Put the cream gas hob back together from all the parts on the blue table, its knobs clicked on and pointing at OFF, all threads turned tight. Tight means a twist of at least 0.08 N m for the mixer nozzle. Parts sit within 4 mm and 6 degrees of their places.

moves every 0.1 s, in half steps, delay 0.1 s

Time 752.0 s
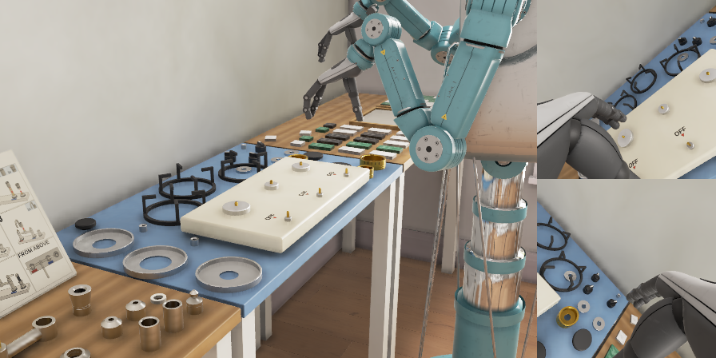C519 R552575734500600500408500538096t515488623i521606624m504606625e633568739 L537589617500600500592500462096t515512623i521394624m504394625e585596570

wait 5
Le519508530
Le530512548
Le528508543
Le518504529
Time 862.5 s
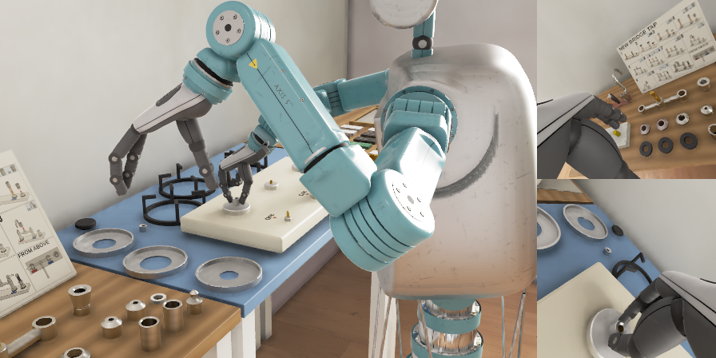C519 R479638613500600500409500542005t516534624i515564626m507544565e540590665 L465572455500600500600500499096t515512623i521394624m504394625e531574423

R519506493t500497500i500499499
R521506492t500496500i501498499
R521506492t500496500i501497499
R524506497t500494500i501497499m500500501
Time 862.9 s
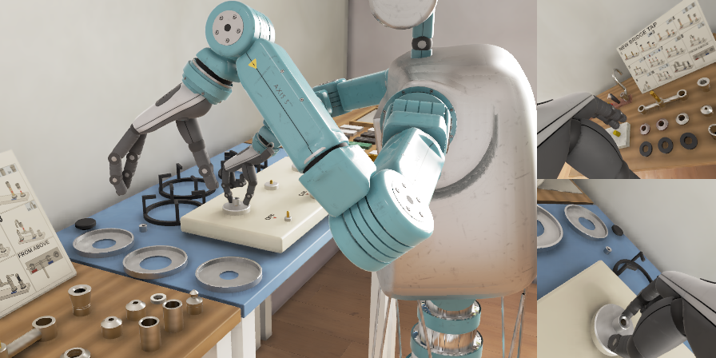C519 R481638612499600500410499543013t515530624i515573626m507544565e540590665 L465572455500600500600500499096t515512623i521394624m504394625e531574423

R527506505t500494500i501495499m500499505
R527504505m500500506
R523502501i501490498m499500506
R514502493i501490498m499500505
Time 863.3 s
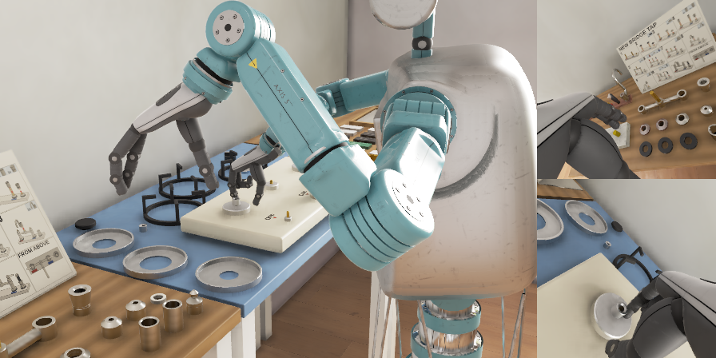C519 R486638613500600501410500543020t515525624i515575626m507543570e543591667 L465572455500600500600500499096t515512623i521394624m504394625e530574423

R505502488m500500502
R496500483i501496500m500500502
R489500480
R481500476i501501501
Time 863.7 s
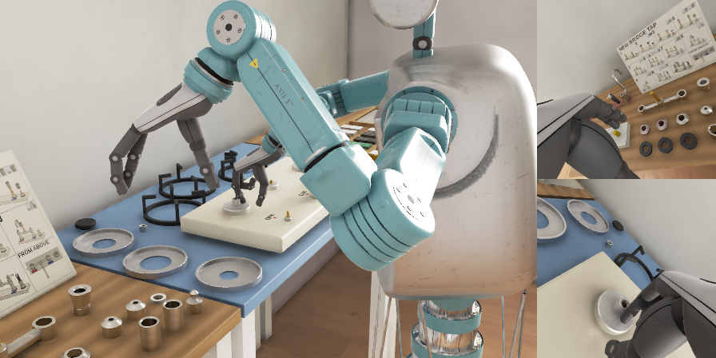C519 R487638611500600501410500543014t515524624i516562624m506543573e542591666 L465572455500600500600500499096t515512623i521394624m504394625e530574423

R476502476i501506502
R475504486i500510502
R480504499i499512502
R488502508i498513502
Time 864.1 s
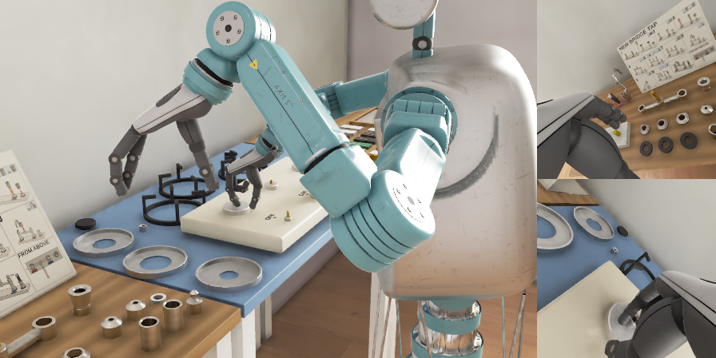C519 R483638607500600500409500542015t515524624i517564624m506543574e538592663 L465572455500600500600500499096t515512623i521394624m504394625e531574423

R495500512i498509501
R504500517i498507501
R511500520
R518502521i498500500e518490519
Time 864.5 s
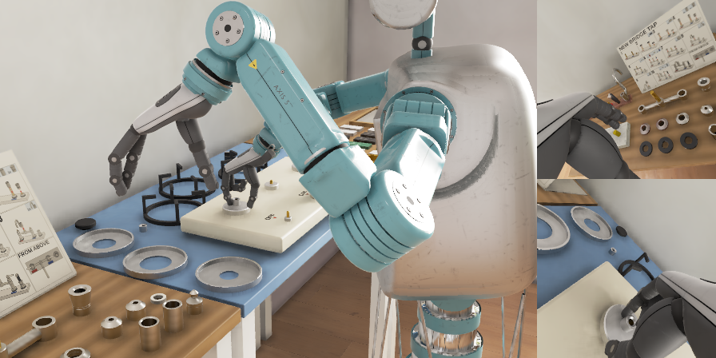C519 R482638609500600500409500542021t515524624i516577626m506543574e539592664 L465572455500600500600500499096t515512623i521394624m504394625e531574423

R524502518i499496499
R523502510i499492499
R519502503i500490499
R511500496i501491499
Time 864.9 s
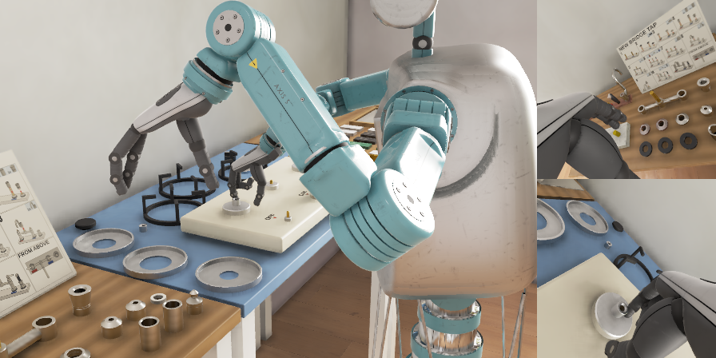C519 R486639613500600500409500542021t515524624i514577626m506543574e543590667 L465572455500600500600500499096t515512623i521394624m504394625e531574423

R505500491i501492499
R498500485
R490500478i501494500
R481500473
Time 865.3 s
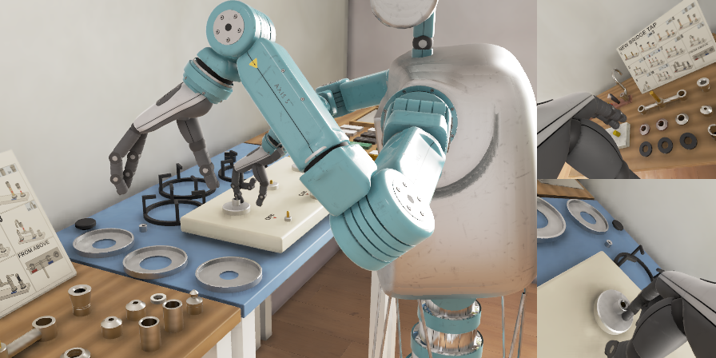C519 R487639612500600501410500544019t515524624i514572625m506543574e543591667 L465572455500600500600500499096t515512623i521394624m504394625e531574423

R475500468i502495500
R472500471i501500500
R472502486i500508501
R485502505i499510501
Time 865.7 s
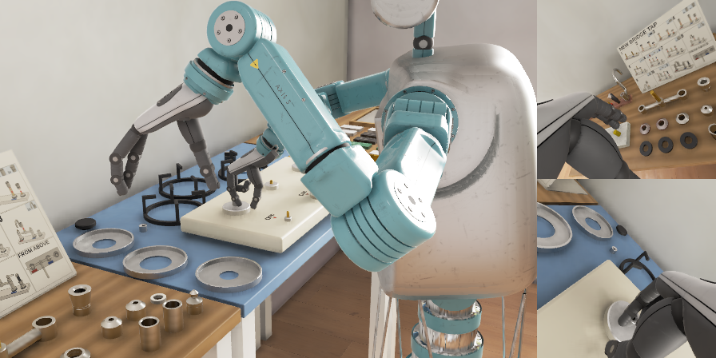C519 R483639607500600500410500543013t515524624i516561624m506543574e539592663 L465572454500600500600500499096t515512623i521394624m504394625e531574423

R495500512t500499500i499508501
R504500517i499507501
R510500522i499507501
R518500529i498507501
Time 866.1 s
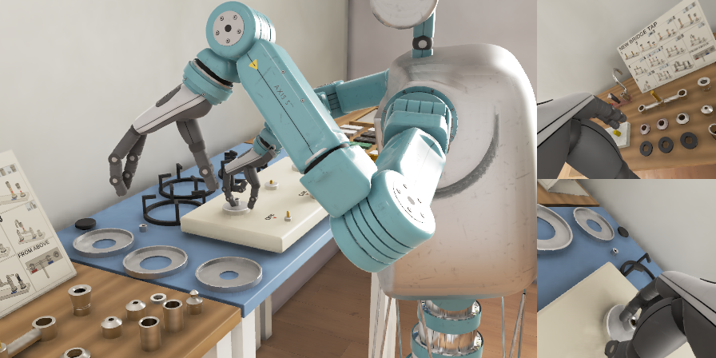C519 R482638608500600499409500541018t515523624i518569625m506543574e540591664 L465572454500600500600500499096t515512623i521394624m504394625e531574423

R522502533i497507501
R522502533i495505500
R522504533i493502500
R518504529i491498499
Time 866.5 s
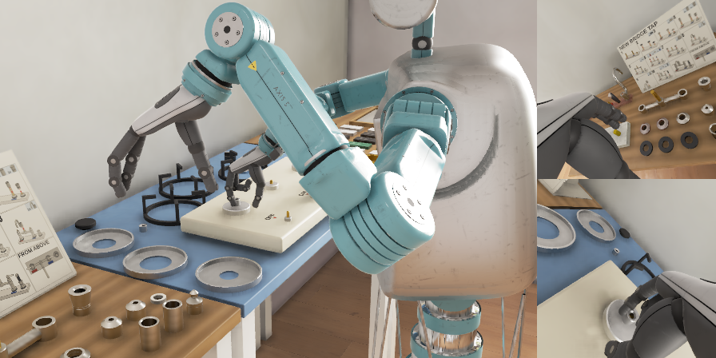C519 R485638608499600498408500538023t515523624i521578627m506543574e542591666 L464573454500600500600500499096t515512623i521394624m504394625e531574423

R513504525i490495499
R505506518i490491498
R499506513i490488498e487498491
R493506508i491486497e482496487
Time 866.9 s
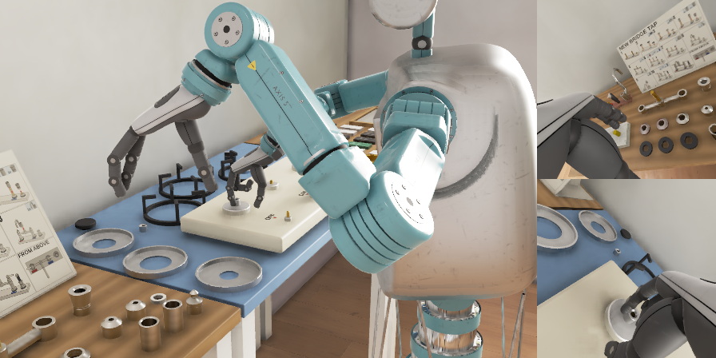C519 R485638608499600498408500538024t515523624i519580627m506543574e542591666 L464572454500600500600500499096t515512623i521394624m504394625e531574423

R489504506i493486497
R491504508i495487497
R491502511i497490498
R494502513
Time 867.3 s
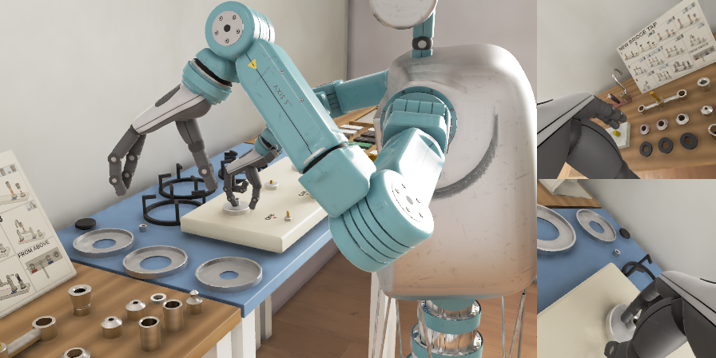C519 R482638607500600500409500540017t515523624i515567624m506543574e539591663 L465572455500600500600500499096t515512623i521394624m504394625e530574423

R497502516i496498499
R506502521i496502500
R510502525i496505500
R503502530i495506501
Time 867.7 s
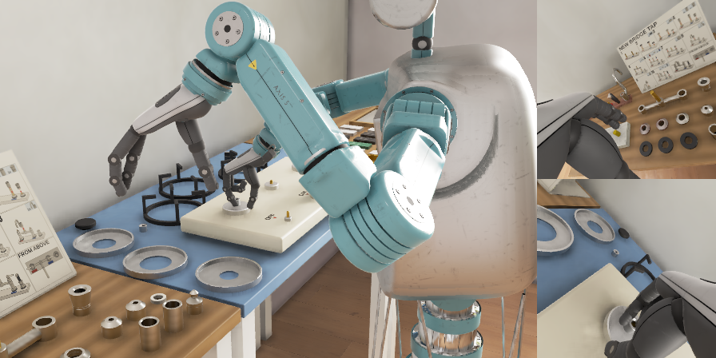C519 R482638608500600499408500540015t515523624i515563624m506543574e539591664 L464572454500600500600500499096t515512623i521394624m504394625e531574423

R492502533i495507501
R484502537i495509501
R484502537i494513501
R493502526i495510501
